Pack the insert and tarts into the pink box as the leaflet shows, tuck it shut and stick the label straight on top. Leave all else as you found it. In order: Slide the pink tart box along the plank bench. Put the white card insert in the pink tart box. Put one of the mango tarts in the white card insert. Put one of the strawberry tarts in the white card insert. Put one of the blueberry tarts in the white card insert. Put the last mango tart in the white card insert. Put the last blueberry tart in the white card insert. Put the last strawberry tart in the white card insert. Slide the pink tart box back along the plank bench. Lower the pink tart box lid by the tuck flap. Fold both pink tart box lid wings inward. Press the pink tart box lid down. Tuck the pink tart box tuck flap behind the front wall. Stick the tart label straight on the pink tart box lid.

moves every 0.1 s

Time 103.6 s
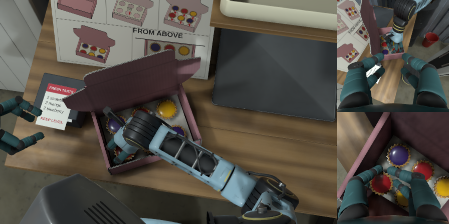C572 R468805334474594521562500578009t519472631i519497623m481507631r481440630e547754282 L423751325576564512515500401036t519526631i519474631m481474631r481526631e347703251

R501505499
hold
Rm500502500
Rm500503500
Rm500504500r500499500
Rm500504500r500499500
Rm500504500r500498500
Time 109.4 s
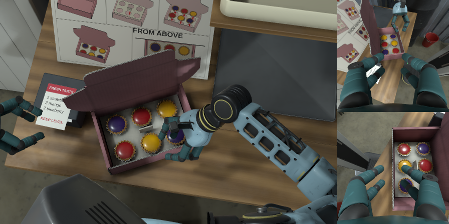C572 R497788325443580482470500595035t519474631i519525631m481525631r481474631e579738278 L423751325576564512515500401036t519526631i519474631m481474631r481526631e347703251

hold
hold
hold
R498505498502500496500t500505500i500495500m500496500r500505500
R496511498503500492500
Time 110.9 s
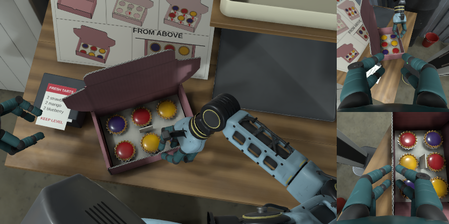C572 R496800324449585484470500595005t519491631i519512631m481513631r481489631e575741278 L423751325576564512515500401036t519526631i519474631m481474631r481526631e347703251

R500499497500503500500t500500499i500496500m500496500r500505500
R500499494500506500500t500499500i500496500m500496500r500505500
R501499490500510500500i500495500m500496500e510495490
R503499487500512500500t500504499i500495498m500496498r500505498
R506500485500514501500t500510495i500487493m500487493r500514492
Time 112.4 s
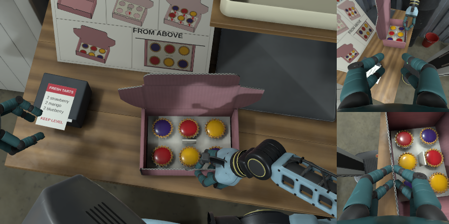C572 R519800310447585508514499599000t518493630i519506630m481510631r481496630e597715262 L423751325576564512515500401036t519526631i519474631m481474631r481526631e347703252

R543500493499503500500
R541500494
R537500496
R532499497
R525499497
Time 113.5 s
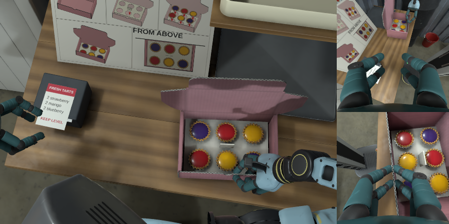C572 R540800308447585508516500599000t518493630i519506630m481510631r481496630e600692269 L423751325576564512515500401036t519526631i519474631m481474631r481526631e347703252

R498499497500504500500
R497499496500507500500
R496499495500508500500
R496499495500508500500t500515492m500477487r500518490
R496499496500507500500
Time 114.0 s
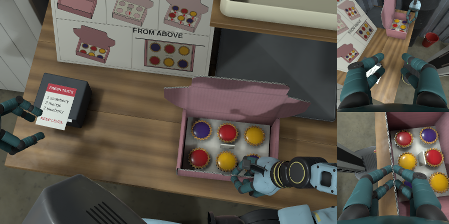C572 R539800306448585513525500597000t518493630i519506630m481510631r481496630e600690270 L423751325576564512515500401036t519526631i519474631m481474631r481526631e347703252

R497499496500505500500
hold
hold
Rm500476486
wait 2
Rt500508496i500490495m500487494r500509495 Lt500495500i500505500m500505500r500495500
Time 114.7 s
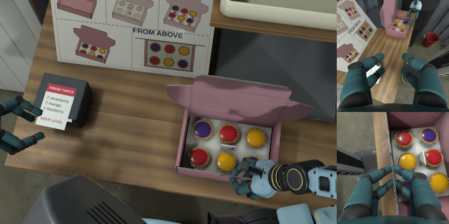C572 R538800306449585515528500596000t518493630i519506630m481510631r481496630e600690271 L423751325576564512515500401035t519526631i519474631m481474631r481526631e347703252

Rt500501500i500501500m500501500r500501500
Rt500498500i500502500m500502500r500498500 Lt500495500i500505500m500505500r500495500
Rt500496500i500504500m500504500r500496500 Lt500493498i500511497m500512497r500488497
Rt500489500i500510500m500510500r500486500 Lt500499500i500501500m500502500r500499500
Rt500489500i500511500m500511500r500486500 Lr500501500
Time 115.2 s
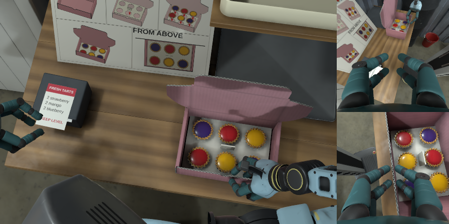C572 R538800306449585515529500596013t518485631i519514631m481517631r481488631e600690271 L423751325576564512515500401020t519518630i519483630m481483630r481517630e347703252

Rm500505500 Lm500496501
Rt500497500r500495500
hold
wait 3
R500496499
R500488499
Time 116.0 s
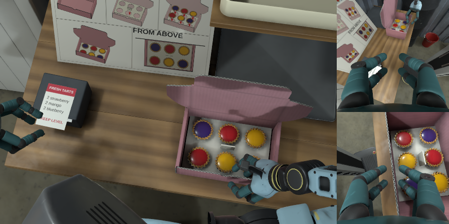C572 R538799306449585515529500596024t518480631i519520631m481520631r481480631e600689271 L423751325576564512515500401024t519520631i519480631m481480631r481520631e347703252

R500476499
R500463500
R506455502
R516452505500499500500
R527456509500498500500
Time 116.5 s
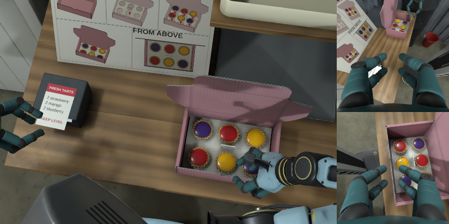C572 R541784307450585515529500596024t518480631i519520631m481520631r481480631e598673268 L423751326576564512515500401024t519520631i519480631m481480631r481520631e347703252

R537463513500497501500
R545469517500496501500
R548472518500495500500
R549472519500495500500
R549472518499495500500
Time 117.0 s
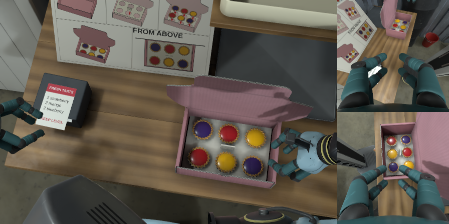C572 R560769313449585512523500597024t518480631i519520631m481520631r481480631e596666255 L423751325576564512515500401024t519520631i519480631m481480631r481520631e347703252

R547473517500496500500e499498496
R543476515500496499500
R535481512500497499500
R525486509
R515491505500499500500
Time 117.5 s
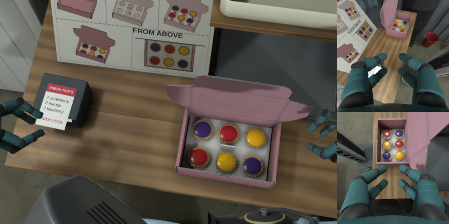C572 R578759320449585509518500598024t518480631i519520631m481520631r481480631e596666254 L423751325576564512515500401024t519520631i519480631m481480631r481520631e347703252

hold
hold
hold
hold
R498500500
R497500502500499500500 B499499498
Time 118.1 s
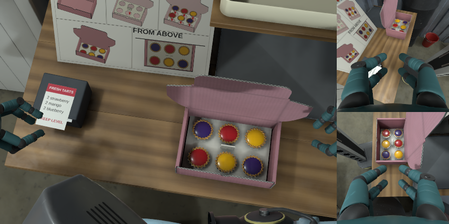C572 R579758321449585509517500599024t518480631i519520631m481520631r481480631e597667254 L423751325576564512515500401024t519520631i519480631m481480631r481520631e347703252

R495500505 B497497496
R493500506500499500500 B496496495
R491500508500499500500 B495496494
R488499511500498500500 B495495492
R485499514500498500500 B494494491
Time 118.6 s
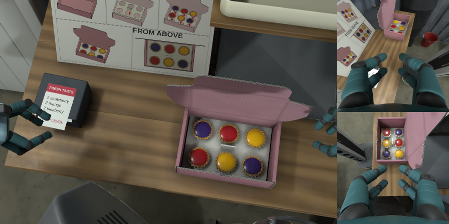C572 R580758320449585509517500599024t518480631i519520631m481520631r481480631e600669252 L428751324576564510513501401024t519520631i519480631m481480631r481520631e350703252

R483500516500497500500 B493493490
R482500517 B492493489
R481499518501497500500 B491492488
R479499520501497500500 B490491486
R477499522501496500500 B490491485
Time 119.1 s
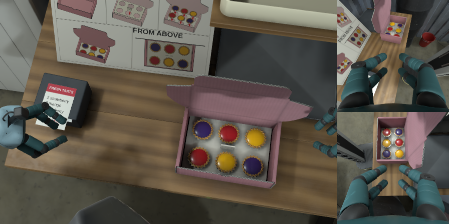C572 R580758320449586509517500599024t518480631i519520631m481520631r481480631e607675247 L437751322576564506508500400024t519520631i519480631m481480631r481520631e355703253

R476500524500496500500 B490490485
R474500525500496500500 B489490485
R473500526501497500500 B488489484
R473499525501497500500 B488489483
R472498526501497501500 B488489483
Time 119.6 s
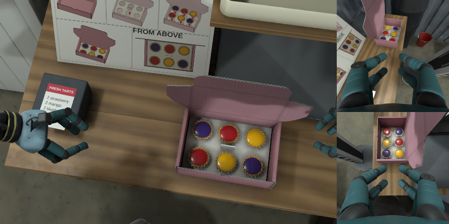C572 R580759319449586508517500599024t518480631i519520631m481520631r481480631e616693241 L449751318576564502502500400024t519520631i519480631m481480631r481520631e362703255

R472499527501496501500 B488489483
R471500528501496500500 B488489483
R471500528500496499500 B488489483
R471499528500496499500 B487489483
R471499527500496500500 B488489483
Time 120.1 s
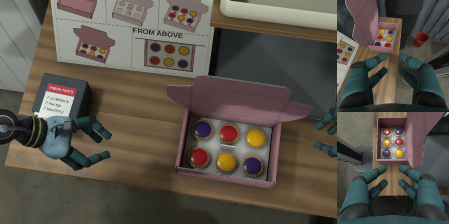C572 R581759320449586508517501599024t518480631i519520631m481520631r481480631e618713239 L460751314576564497495500400024t519520631i519480631m481480631r481520631e370703256

R472499526501496500500 B488489484
R473500525501497500500 B489489484
R474499524501497500500 B489490485
R476499523501497500500 B490491485
R477499522501497500500 B490491486
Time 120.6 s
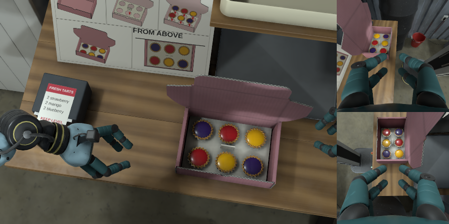C572 R581759320449585509517500599024t518480631i519520631m481520631r481480631e617720239 L471751309576564492489500401024t519520631i519480631m481480631r481520631e378703256

R478499520501497499500 B491492487
R480499518501497500500 B492493489
R482499517 B493493490
R484499515500498500500 B493493491
R486500512 B494495492
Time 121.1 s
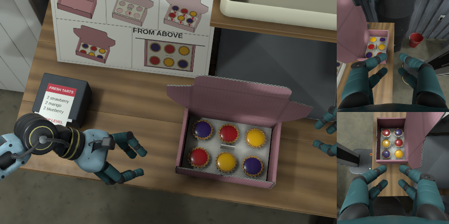C572 R580759320449585508517500599024t518480631i519520631m481520631r481480631e615722240 L478751305576564489485500401024t519520631i519480631m481480631r481520631e383703256

R489499510500498500500 B495496493
R490499508 B497496494
R492499506501499500500 B498497496
R495500504 B498499498
hold
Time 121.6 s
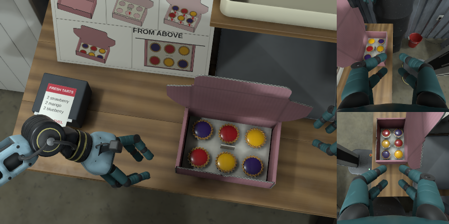C572 R580759321448585509517500599024t518480631i519520631m481520631r481480631e614722240 L481751303576564488484500401024t519520631i519480631m481480631r481520631e385703256

hold
hold
hold
hold
L501498499500499499500
L505493500496496496500
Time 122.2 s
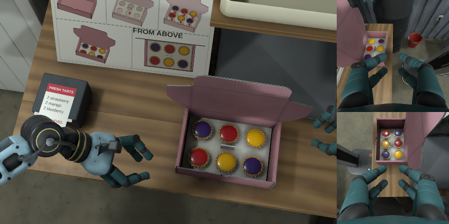C572 R579759321449585509517500599024t518480631i519520631m481520631r481480631e614722240 L481751303576564488484500401024t519520631i519480631m481480631r481520631e385702256

L514483504490488491500
L524470510481479483500e502506502
L532456519470470475500e502507503
L533443529457462467500e503508504
L529435540444457461500e504508506
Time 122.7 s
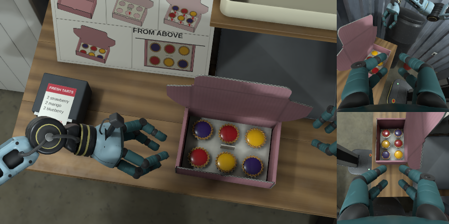C572 R579759321449585509517500599024t518480631i519520631m481520631r481480631e614722240 L492735310592539499514466407024t519520631i519480631m481480631r481520631e386704257

L518435551432454456500e504510505
L505444560422454452500e505511506
L493461564415456449500e506513507
L485482561411459449500
L481505552410462450500
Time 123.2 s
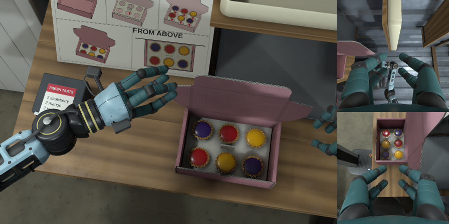C572 R579759321449585509517500599024t518480631i519520631m481520631r481480631e614723240 L494712337588500547493401512024t519520631i519480631m481480631r481520631e388708260

L483524538413466454500
L487537521419470459500
L492542506427474466500e507508509
L497540495439478474500e506504509
L499532489453484482500e505503507
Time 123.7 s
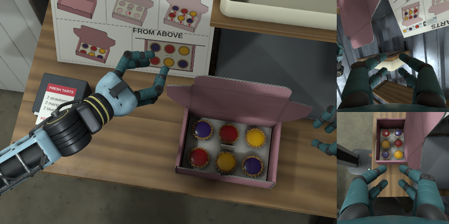C572 R579758321449585509517500599024t518480631i519520631m481520631r481480631e614723240 L489727347567530568432489572024t519520631i519480631m481480631r481520631e390711263

L501522489468489488500e504503505
L501512492482494494500
L500504496493498498500
hold
hold
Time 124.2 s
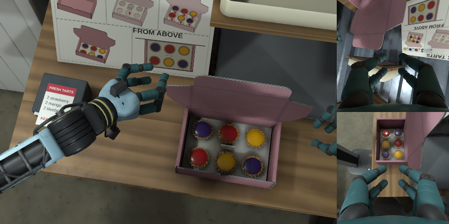C572 R579759321449585509517500599024t518480631i519520631m481520631r481480631e614722240 L489734345564543563425518564024t519520631i519480631m481480631r481520631e391711264

hold
hold
hold
L501499498
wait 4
L497501504496497498500
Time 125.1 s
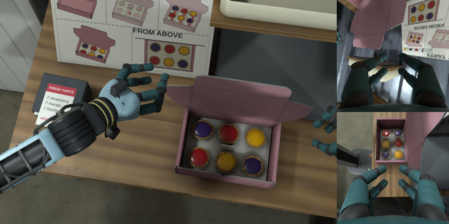C572 R579759321449585509517500599024t518480631i519520631m481520631r481480631e614722240 L489734345564543563425517564024t519520631i519480631m481480631r481520631e391712265

L491505515488490493500
L484510530476481486500
L479517540464472478500
L478522543451465471500
L484527537439462464500e536529527
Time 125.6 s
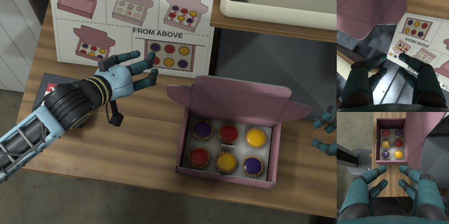C572 R579758321449585509517500599024t518480631i519520631m481520631r481480631e614722240 L482740358557555561420555524024t519520631i519480631m481480631r481520631e397718270

L498526524430463459500e544528531
L515521508424467457500e549524532
L531510494423474458500e551517531
L541498483426483461500e551512528
L543487477433491466500e548507524
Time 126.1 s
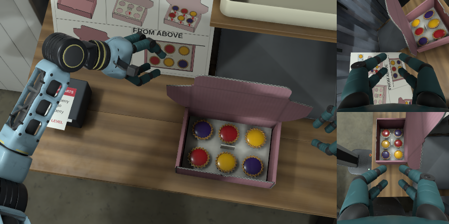C572 R579759321449585509517500599024t518480631i519520631m481520631r481480631e614723240 L489748361576563516474552419024t519520631i519480631m481480631r481520631e418727283

L538482476444498472500
L529481479458501479500
L517486486474502487500
L508492492487502494500
hold
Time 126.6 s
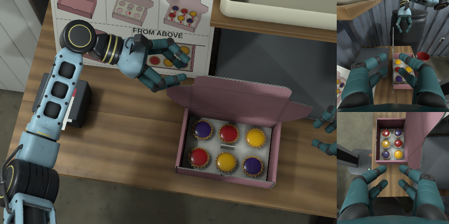C572 R579759321449585509517500599024t518480631i519520631m481520631r481480631e614723240 L502741353591538484483500401024t519520631i519480631m481480631r481520631e430728288

hold
hold
L506502498501499500500t500495500i500505500m500505500r500496500
L513505496502499500500
L522509494t500495500m500505500
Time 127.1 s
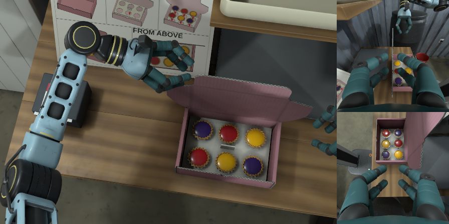C572 R579759321449585509517500599024t518480631i519520631m481520631r481480631e614723240 L505742352591537484483501401016t519516631i519483631m481484631r481517631e431729288

L529511493t500495500i500505500m500505500r500496500
L532512493t500495500i500505500m500505500r500496500
L532512493t500495500m500505500r500496500
L527511494t500495500i500505500m500505500r500496500
L520508495t500495500i500505500m500505500r500496500
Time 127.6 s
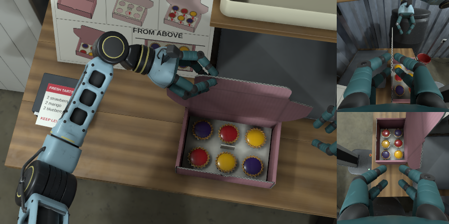C572 R579759321449585509517500599024t518480631i519520631m481520631r481480631e614723240 L518747350591538484483501402003t519508631i519490631m481490631r481512631e437732287

L511504497t500495500i500505500m500505500r500496500
Li500505500m500505500r500496500
Lt500500499i500500499m500500499r500496501
L500500498501500500500t500500499i500499499m500500499r500496500
L500501494505500500500t500495498i500506498m500506498r500497499
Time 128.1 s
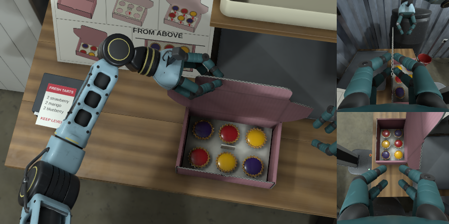C572 R579759321449585509517500599024t518480631i519520631m481520631r481480631e614723240 L520748349591538485483502401001t519508631i519490631m481491631r481508631e439733287

L499501489510500499500t500489496i500515494m500516494r500490495
L497502483518500497500t500485493i500523488m500523488r500482489
L496504477525500496500t500484492i500524487m500524487r500479488
L496505474531500495500t500485492m500522487
L496507475534501494500
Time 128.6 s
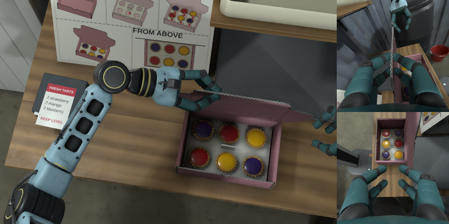C572 R579758321448585509517500599024t518480631i519520631m481520631r481480631e614723240 L518749341594535498485535408000t519505631i519492631m481494631r481507631e431740278

L497508480535501494500r500479488
L498509485536501494500
L498510489538500494500
L499512490539500494500t500487493m500520488r500478487
L499513493540500494500
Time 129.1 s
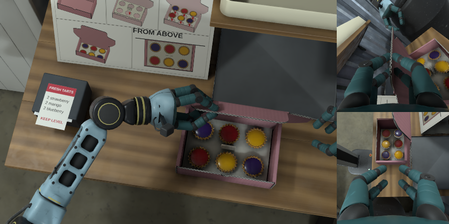C572 R579758321448585509517500599024t518480631i519520631m481520631r481480631e614723240 L517752336597522514491581441000t519504630i519491632m481495631r481508631e426749263

L500514496540500494500
L500514498540500494500
L500515500539500494500
L500515500539499494500
L500516500539499494500
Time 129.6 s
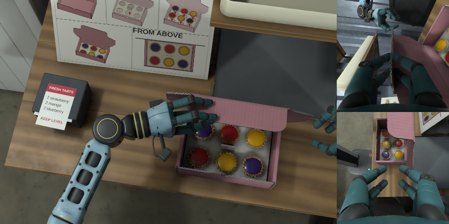C572 R579758321449585509517500599024t518480631i519520631m481520631r481480631e614723240 L517757335598500521500600497000t519504630i519491631m481494631r481507630e434756253

L500514501536499495500
L500512502531499495500t499488494m500522488
L500509502524499497500
L500507501517499498500
hold
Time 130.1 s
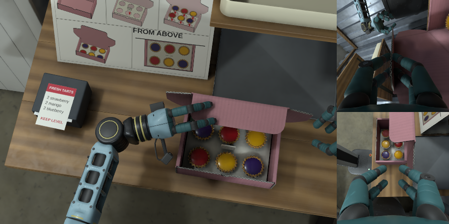C572 R579759321449585509517500599024t518480631i519520631m481520631r481480631e614723240 L517761336597486518507593536000t518504630i519491631m481494631r481507630e443757253

L500502500
L500501500501500500500
hold
hold
L500500500498500501500t500491495i500519490m500517491r500483491
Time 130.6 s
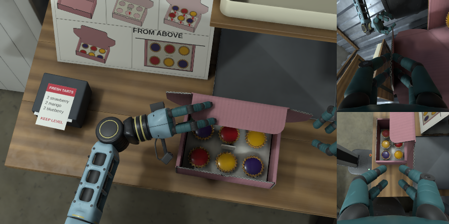C572 R579758321449585509517500599024t518480631i519520631m481520631r481480631e614723240 L517762336597485518507592537000t518504630i519491631m481494631r481507630e443757253

R499499501 L500498500495500501500t500497499i500507498m500506498r500494498
R499499502 L500496500490500502500t500501500i500499500m500499500r500501500
R499499503 L500494500485500503500t500503500i500497500m500497500r500503500e488498500
R500499503 L500492501478499504500t500505500i500495500m500495500r500505500e483497502
R500499504 L500489502472499505500t500514500i500489499m500487499r500514500
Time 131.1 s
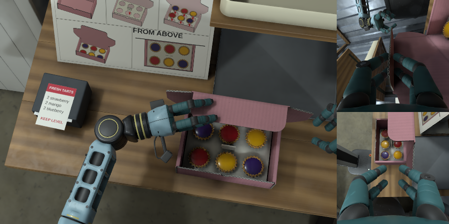C572 R579758322448585509517500599024t518480631i519520631m481520631r481480631e613722241 L518760337598494520503599516009t519509631i519484632m481489632r481511631e439757253

R499498505 L500488503468500505500i500489498m500486499r500510500
R499498506 L499486504465500505500m500491499
R499498507 L497485506464500506500i500496498m500498500
R499498508 L494485507464500506500
R499498509 L489485507466500505500i500502500
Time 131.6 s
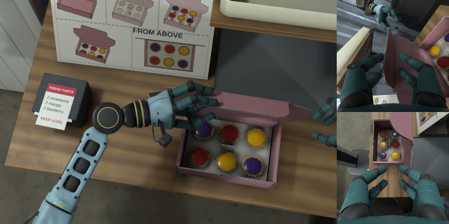C572 R579758326448585509517500599024t518480631i519520631m481520631r481480631e611721244 L517754339597514518494593463029t519520631i519475630m481479631r481520631e430752259

R499498509 L481484506469500505500i500505501
R499498510 L467480504471500505500
R499497511 L455478502473500505500
R499497511500501499500 L455483504475497510500
R499497511 L464492508476495516500i500501500
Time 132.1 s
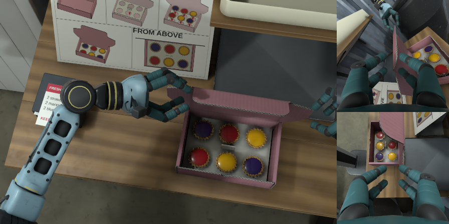C572 R579757331449585509517500599024t518480631i519520631m481520631r481480631e608719249 L501747342594532511486568428024t519520631i519479631m481480631r481520631e418743266

R499498510 L476501512477493522500
R500498510 L485507516477491525500
R501499509 L489510517478490527500
R500498508 L491511517478490528500
R500498507 L492511516479491527500
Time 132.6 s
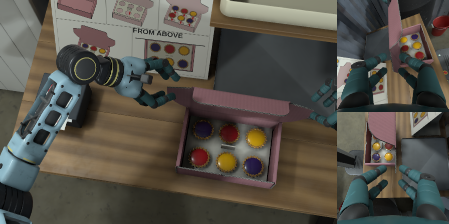C572 R579756336449586509517500598024t518480631i519520631m481520631r481480631e605717254 L494752349573568505477530407024t519520631i519480631m481480631r481520631e417731279

R499498506 L493510514480492524500
R500499505 L494507511483493520500
R500498504 L495506509486494516500
R499499502 L497504506490496512500
R499499501 L498502503494498508500
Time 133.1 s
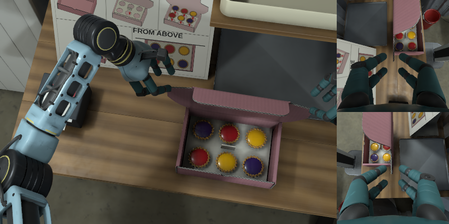C572 R579756338449586509518500598024t518480631i519520631m481520631r481480631e602715257 L492756354553585492482502402024t519520631i519480631m481480631r481520631e428723290

R500499501 L499501500
R500498500 L499500499499499502500
hold
R499499499
hold
hold
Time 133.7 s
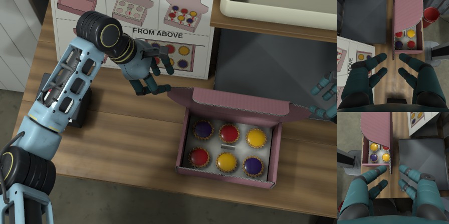C572 R579756339449586509518500598024t518480631i519520631m481520631r481480631e602715257 L492756355550586491483500402024t519520631i519480631m481480631r481520631e429721292

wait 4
R500499497
hold
hold
hold
R497505495502501499500t500504500i500496500m500495500r500504500 L505505496503501499500t500496500i500505500m500505500r500496500
